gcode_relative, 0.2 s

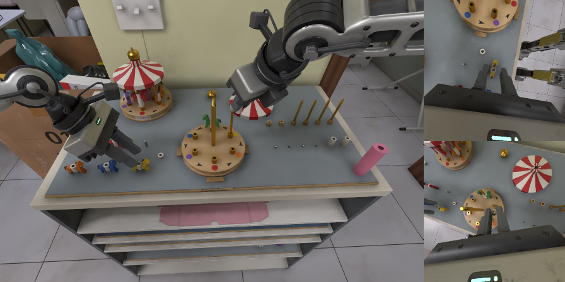R 469 -73 159, 43 26 -87, 51 -86 0, 13. L 406 166 68, 1 -50 -87, -100 -1 0, 26. Base. Head -2 48. Camera 119 -2 431, 67 -2 -74, -3 -100 0

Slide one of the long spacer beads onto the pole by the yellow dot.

T1 G91 G1 X7.3 Y5.7 Z-0.8 A0.0 B0.0 C0.0 S0.4
